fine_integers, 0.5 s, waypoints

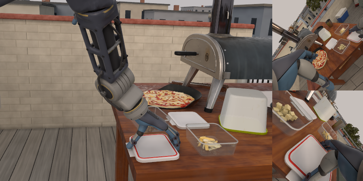R 742 -25 4, 2 4 -100, 100 0 2, 81, tips 12 -25 95, 18 99 99, 3 102 99, -11 97 98. L 581 265 314, 0 0 -100, -100 0 0, 81, tips 13 10 103, 18 -89 104, 3 -89 105, -11 -90 102. Camera 559 -682 345, 19 95 -26, 98 -18 5
74197,-2492,390,-22142,-22134,-640,8060,1234,-2546,9542,1767,9851,9895,318,10244,9898,-1056,9740,9806,58088,26468,31359,22203,-22210,-19,8060,1259,1027,10332,1776,-8898,10428,337,-8947,10526,-1057,-9013,10208

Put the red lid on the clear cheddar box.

74025,-2529,26,-22131,-22117,-630,8060,1246,-1522,9916,1766,9621,9945,321,9881,9908,-970,9906,9644,58090,26469,31347,22205,-22214,-11,8060,1259,1027,10332,1776,-8898,10428,337,-8946,10526,-1057,-9013,10209
